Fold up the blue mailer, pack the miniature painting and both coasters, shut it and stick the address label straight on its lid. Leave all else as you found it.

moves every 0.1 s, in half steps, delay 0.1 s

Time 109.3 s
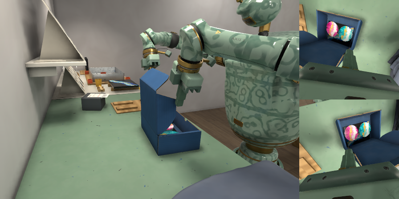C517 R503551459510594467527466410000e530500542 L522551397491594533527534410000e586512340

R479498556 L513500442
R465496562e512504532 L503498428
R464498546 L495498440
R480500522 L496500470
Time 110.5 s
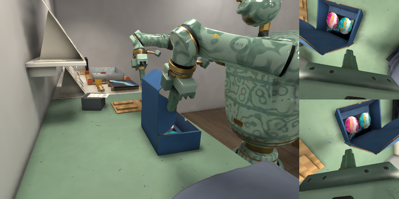C517 R489551463512591460513459410000e529503541 L512551388489591540537541417000e585514341

R510496466498502500500 L490496534
R514498470500502500500 L496498530500498500500
R514500474 L496498528
R514498476 L498498528
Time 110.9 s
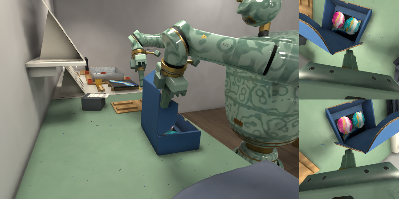C517 R491551457512591460512458410000e528503537 L511551393489591540539541418000e582514344

R512498478 L498498526
R508500484 L498500518
hold
hold
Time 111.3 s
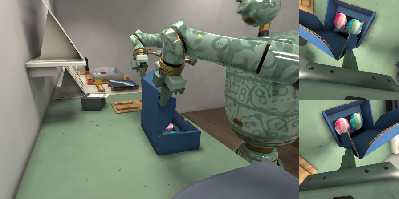C517 R492551454512591460512459410000e528502535 L510551396489591540539541417000e580514345

hold
R526506498 L520506514
R546512504 L542512522
R558520507e510498534 L552518523
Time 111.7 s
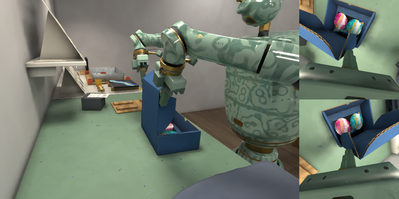C517 R496552455511591460512459410000e529502539 L514551398488591539539541417000e583514343

R554524505 L550524523504502500500
R552530503 L546530522
R550534503 L544534522
R546540504 L540540520
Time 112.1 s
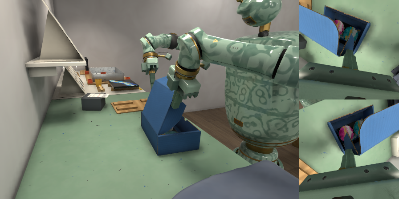C517 R505556458510591460512459410000e531502546 L523555400488591540539541418000e589517338

R542544502 L536544520
R538548502 L534548518
R534550500 L530548516
R530550500 L526548514
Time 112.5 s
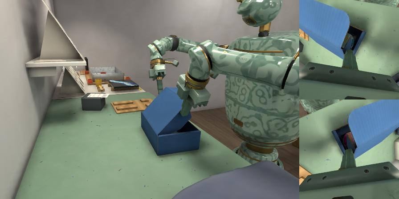C517 R513564460511591460512459410000e532506550 L531564403488591540539541417000e592521335

R526546504 L522546512
R514530512 L516530498
R502514520 L514512484
R494502528 L512502474
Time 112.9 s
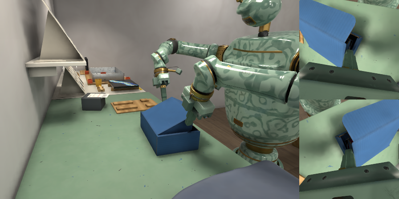C517 R516572462511591460512458410000e533510552 L534572403489591540539541418000e596525333

R494500528 L510500472
R496500518 L506500482
hold
hold
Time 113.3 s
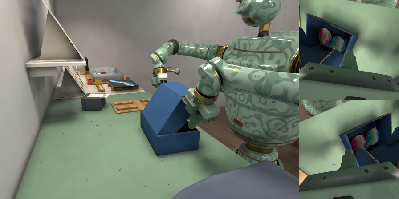C517 R515572466512591459512458410000e534510555 L536572398489591541538542418000e599525332

hold
R528478506500496504500 L468476490484518500500
R554460513498494508500 L434452479468538500500
R566452519498492510500 L420438479462546500500
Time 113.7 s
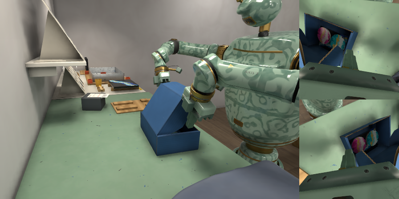C517 R521568467510591459515458411000e537508559 L529567396494595532527533409000e591521336

R568452517498492510500 L420440479462546500500
R570450513498490510500e528470532 L418438477460548500500
R568454505496492510500 L420442483462546500540
R560460475496496514500 L432454513470536500540
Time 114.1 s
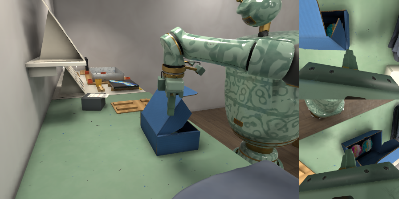C517 R535558470505590457524458413000e542503565 L512555391501600507494507400015e574509353

R551468439496500520500 L450472542480522500540
R541476414494502522500 L467486564490510502540
R533482404492504522500 L479494574496504502530
R531486402492504522500 L483498580
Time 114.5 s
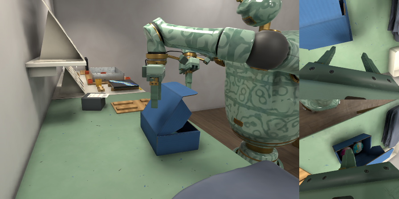C517 R545552451488588454529459414000e536493549 L503551406502600497483498401085e565505370

R529486408492504520500 L485500574
R517490440494502512500 L490500546
L498500518
R500498496
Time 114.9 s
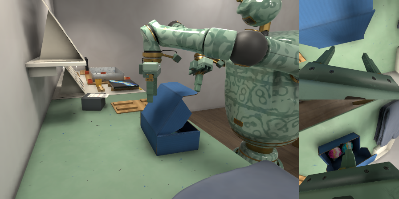C517 R548551441481586452532459415000e533486533 L501551414501600497483497401085e562505379

hold
L506500500
L526510506
L550522511
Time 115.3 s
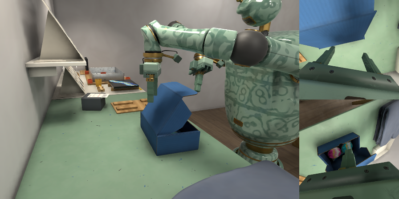C517 R548551441481585451532458415000e533486533 L505553415501600497483497401085e562505376

L560532515
R500504500500500502500 L556536513502500500500
R492528496500502504500 L542534512
R484550492498502506500 L530528508e504520484
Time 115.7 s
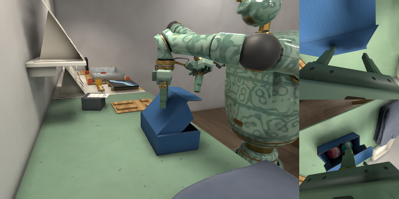C517 R546555440480585451532459415000e532488532 L515560417500600498484498401085e565508368

R482552492498502508500 L518518506e502514492
R486544496498502508500 L510510504e500506498
R488538498498502506500 Le500502500
R488536496498502506500 L504502502
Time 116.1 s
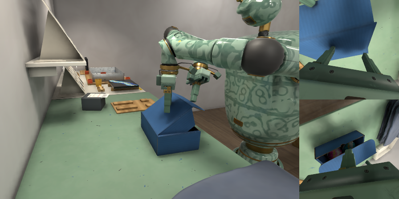C517 R543564439475583450533459415000e528495529 L517562418501600498484498401085e565510367

R482534496498502506500 L504504502
R478532494498500506500 L506506500
R472528492 L506506500
R470522492 L506510500
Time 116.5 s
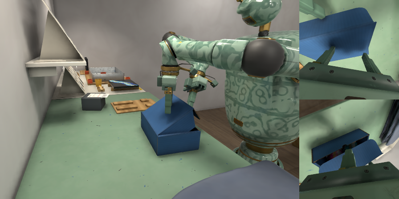C517 R539571438473582449534459415000e526502528 L518563418501600498484498401085e565510367

R472516492500502502500 L510516502
R476512494 L514524502
R490508498 L516530504
R506504502 L514534504
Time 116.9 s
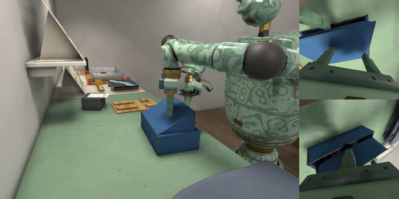C517 R535574437472582450533459415000e526505528 L520567419501600498484498401085e566513366

R528498508502500496500 L512528502
R544492514502498492500 L508524502
R544490514502498492500 L508524500
R534494510502498494500e502484496 L506528500
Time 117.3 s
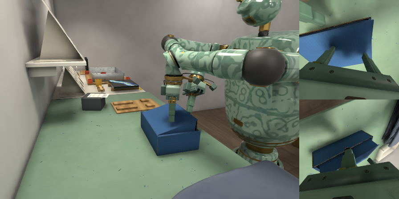C517 R542573439476583450532459415000e526504528 L521573419501600498484498401085e566516365

R520496504502498496500 L506532500
L504530500
L502524500
L502520500
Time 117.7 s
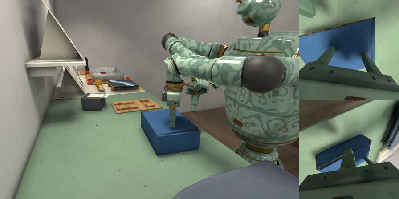C517 R545573440478584451532459415000e526502527 L522579420501600498484498401085e566520365

L502512500
hold
hold
R500470500 L504472498
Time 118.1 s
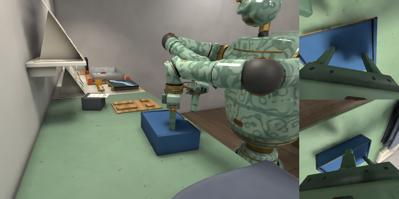C517 R545573440478584451532459415000e526502527 L522580420501600498484498401085e566521364

R496446504502498502540 L504444498
R470450526508490506500 L504452500
R439470551516482510500
R419480563520478514500
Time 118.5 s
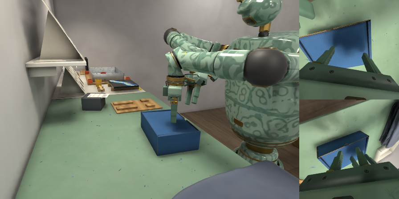C517 R538564445477586455540466415040e530495536 L523572419501600498483498401085e566515364

R419482563522476516500
R423482563524476516500
R421482563524476514500
R419480563522476514500 L500498500
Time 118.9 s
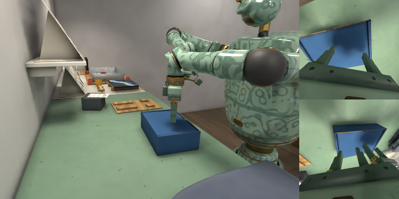C517 R520560459475590465557484419040e535494548 L523572419501600498483498401085e566515364

R419482563522476516500
R421482565522476518500
R421480565522476516500
R419480563522478516500
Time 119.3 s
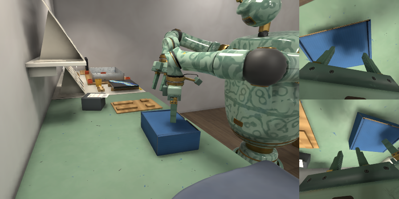C517 R503556472471592474571503430040e538496556 L523572419501600498483498401085e566515364

R419480563524478516500
R421482563524476516500
R421482563522476516500e504500506 L502498498
R419486565522476518500e502502504 L506496492502496502500
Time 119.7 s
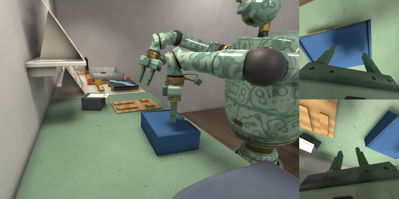C517 R485552486465592484581522446040e539497558 L523572419501600498483498401085e566515364

R419492563522476518500e500514508 L512492482504492504500
R419504563522476516500e496524506 L520486468506488504500
R419514561522478516500e492522502 L528480454508484506500
R423528561522478516500e492524498 L537474438512476508500
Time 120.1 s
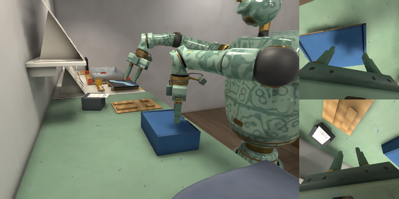C517 R468553500457590492586538465040e539501559 L527570413497600502492502400085e572514355

R425534559522478518500 L545470426514472510500
R425540559522478518500 L549468420516470510500e589500413
R425542559520478516500 L549466418516470510500e599506417
R425542559520478516500 L549466418516470510500
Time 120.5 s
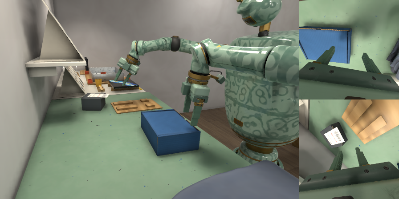C517 R450562514447585498585552489040e537507559 L538562394486598513515515402085e591514337

R431538553520480516500 L547468424514470510500
R456524532512488510500 L532480452508480506500
hold
R498502500500498502500
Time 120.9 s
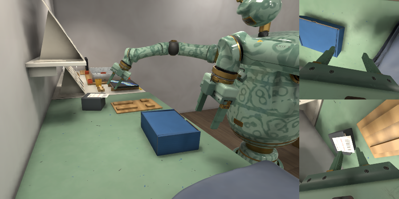C517 R442566520443582500582557499040e535512557 L543559386480597516526521406085e606514328

R500500500 L500500500
hold
hold
hold
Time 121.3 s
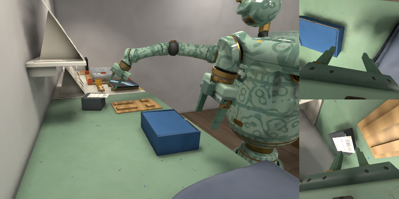C517 R442566520443582500582557500040e535512557 L543559386481597516526521406085e605514329

R478534498500498514500
R458566498500496524500
R456566498500496518500
R466542500500498510482 L500498500
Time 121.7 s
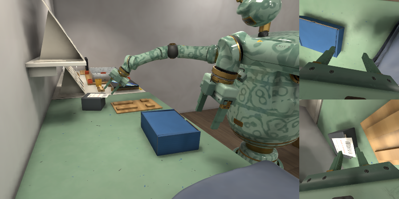C517 R434578520434575499575566502040e533518554 L543559386481597516526520406085e605514329

R482512498
R494492500500500502461
R498486500e498488496
R498500500
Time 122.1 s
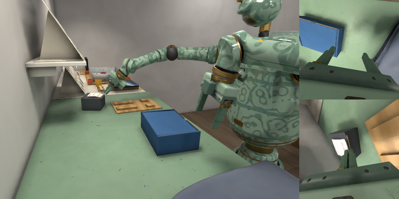C517 R433575520432573498573568502000e532518553 L544559386481597516526521406085e605514329

hold
R500508500
hold
hold
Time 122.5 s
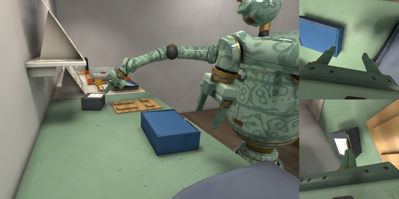C517 R433575520432573498573568502000e532518553 L543559386481597516526520406085e605514329

R500482500
R502454500
R508420500
R518402500
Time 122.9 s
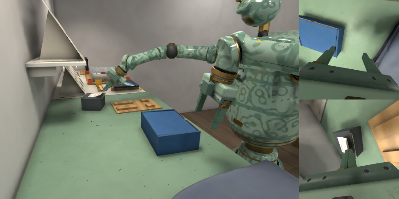C517 R434564520433574499574567502000e533514554 L543559386481597516526520406085e605514329

R520398500
R522398500e514454514
R526400496
R534406486
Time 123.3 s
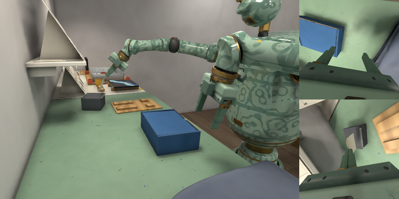C517 R438545519433574499574567502000e537505558 L543559386481597516526520406085e605514329

R548432462500496500500
R563462441500494498500
R571486429500494498500
R571498423500494500500e506482500
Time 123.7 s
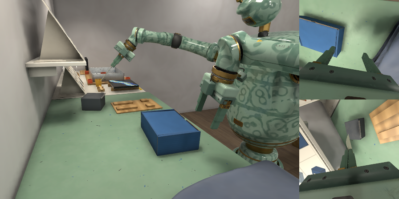C517 R450535509433574496574567504000e540500560 L543559386481597516526520406085e605514329

R571504423500492500500e504480496
R573504423500492498500
R573506421500494498500
R573506421500494498500
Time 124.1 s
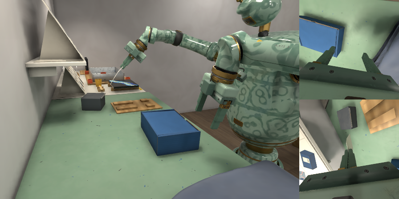C517 R467536490433574493574567508000e540496558 L543559386481597516526520406085e605514329

R573506421500492500500
R573504423500492500500
R571504423500492498500
R571504423500492498500e490468454
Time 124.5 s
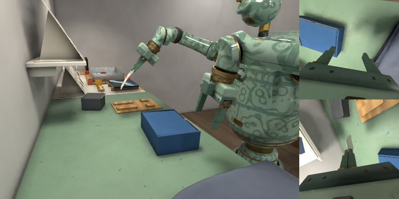C517 R481537476434574490573567512000e537492551 L543559386481597516526520406085e605514329

R571502423498494498500
R573502423500494500500
R573504425500492500500
R571504425500492500500
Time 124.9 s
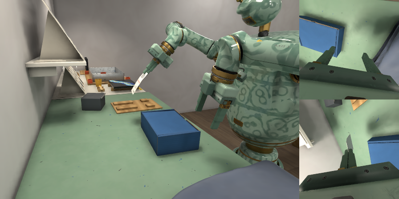C517 R496537459434574486572567516000e535485538 L543559386481597516526520406085e605514329

R571504425500492498500
R571504423500492498500
R569514425500494500500
R561530429500494500500
